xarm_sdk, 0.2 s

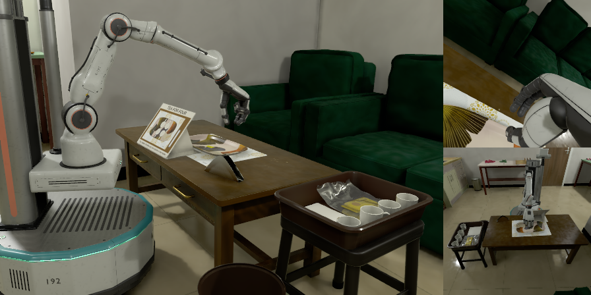R 677 235 120, -7 -2 -100, 94 35 -7, 31, tips 21 40 176, 33 92 178, 9 93 178, -14 57 94, -30 56 84. Base. Camera 387 -1512 490, 13 95 -27, 99 -13 1
arm.set_servo_cartesian([676.9, 235.3, 120.0, -175.9, -0.3, 110.3])
arm.set_gripper_position(195)
arm.move_thumb(20.8, 40.1, 176.1)
arm.move_index(33.4, 92.5, 178.1)
arm.move_middle(9.0, 92.9, 177.7)
arm.move_ring(-13.8, 56.8, 93.8)
arm.move_little(-30.1, 55.5, 84.4)
base.move(0.0, 0.0, 0.0)

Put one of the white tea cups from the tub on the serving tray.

arm.set_servo_cartesian([677.2, 231.3, 124.0, -176.9, -0.4, 109.7])
arm.set_gripper_position(193)
arm.move_thumb(21.0, 40.0, 176.1)
arm.move_index(33.3, 92.1, 178.0)
arm.move_middle(9.0, 93.1, 177.6)
arm.move_ring(-13.9, 56.3, 93.2)
arm.move_little(-29.9, 56.0, 83.9)
base.move(-0.1, -0.1, 0.0)
